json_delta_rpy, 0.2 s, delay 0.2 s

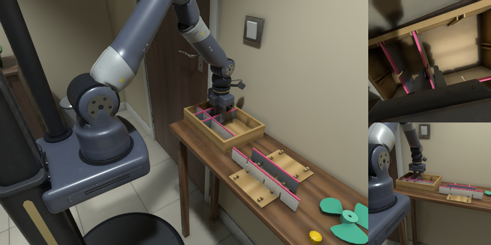R 523 33 39, 0 0 -100, 0 -100 0, 24. Base. Camera -13 -619 590, 41 72 -56, 86 -51 -3

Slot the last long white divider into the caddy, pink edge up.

{"arm": {"position": {"x": -0.1, "y": -0.1, "z": 14.3}}}
